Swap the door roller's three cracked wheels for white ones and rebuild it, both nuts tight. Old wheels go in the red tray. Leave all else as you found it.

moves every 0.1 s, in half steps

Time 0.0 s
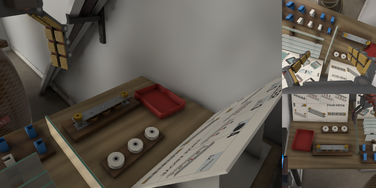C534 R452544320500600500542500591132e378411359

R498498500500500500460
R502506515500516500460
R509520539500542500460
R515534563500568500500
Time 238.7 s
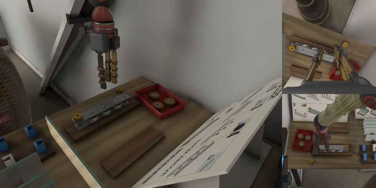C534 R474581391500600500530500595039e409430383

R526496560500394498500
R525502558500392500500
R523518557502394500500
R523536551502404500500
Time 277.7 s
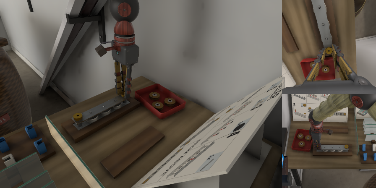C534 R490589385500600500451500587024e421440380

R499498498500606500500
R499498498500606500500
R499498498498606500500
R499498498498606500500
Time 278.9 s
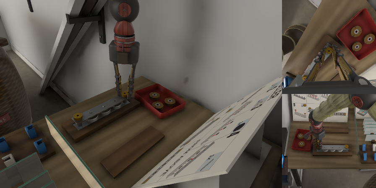C534 R490589385500600500599500488024e421440380

hold
hold
R499498498500526500500
R499498498500548500500
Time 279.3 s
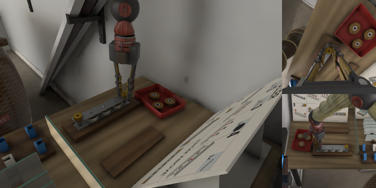C534 R490589385500600500597500476024e421440380

R499496498500558500500
R498496500500560498500
R500496500499560498500
R500496500498560500500
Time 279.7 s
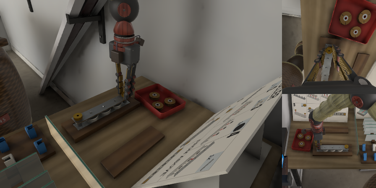C534 R490589385500600500579500439024e421440380

R500496498500560500500
R499496498500560498500
R499496498500558498500
R497496497498554500500
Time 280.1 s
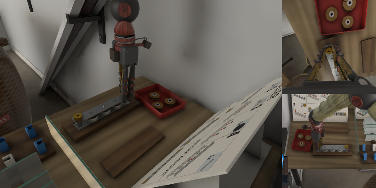C534 R490589385500600501552500414024e421440380

R497496497500536500500
hold
R497496497500506500500
hold
R497496497498504500512
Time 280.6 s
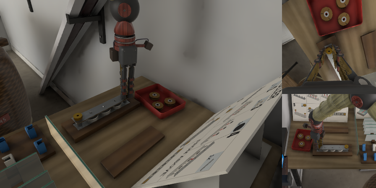C534 R490589385500600501539501408024e421440380

hold
hold
hold
hold
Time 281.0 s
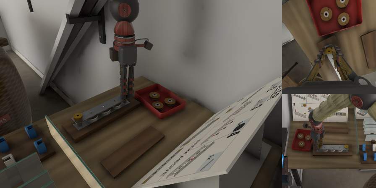C534 R490589385500600500538500408026e421440380

hold
R496496499500500500500
hold
hold
hold
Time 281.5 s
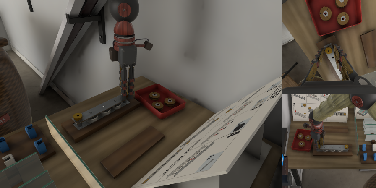C534 R490589384500600500538500407036e421440380

R498466500
R494434501500500500533
R482406500
R462398497
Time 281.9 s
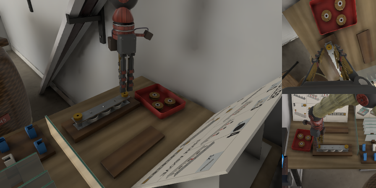C534 R489580385500600500538500407036e415433380

R444402494
R429416495
R433438496
R451456496
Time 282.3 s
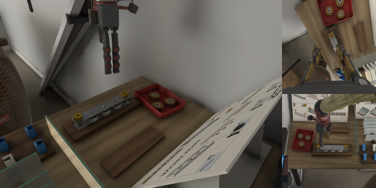C534 R476560384501600500538500407058e397421378

R474476498
R490490498
hold
hold
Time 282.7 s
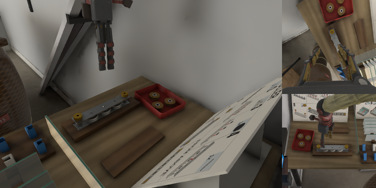C534 R473558384500600500538500407069e394419378

hold
hold
hold
hold
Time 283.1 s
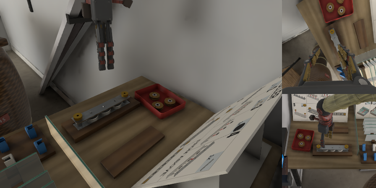C534 R473558383500600500538500407069e394419378

hold
hold
hold
hold
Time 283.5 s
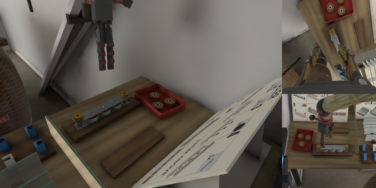C534 R473558383500600500538500407069e394419378

hold
hold
hold
hold
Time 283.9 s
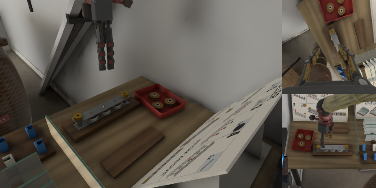C534 R473558383500600500538500407069e394419378

done
